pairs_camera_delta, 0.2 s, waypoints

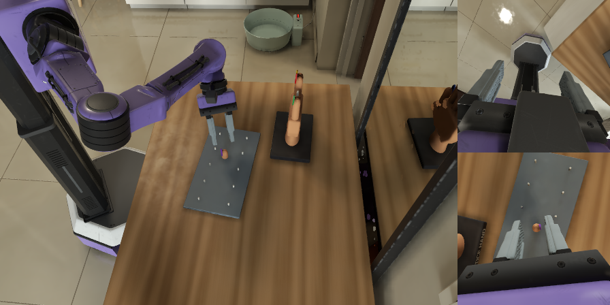R -16 -39 1007, 16 92 35, -98 19 -8, 36. L -186 -582 1065, 6 59 81, 40 73 -56, 94. Base. Camera 1716, -6 -59 -81

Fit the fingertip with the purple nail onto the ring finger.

R: position x=+1 y=+7 z=+7 rotation rx=+24.7 ry=-5.5 rz=+1.2 | L: position x=+0 y=+0 z=+1 | base forward=+0 left=+0 turn_left=+0.0
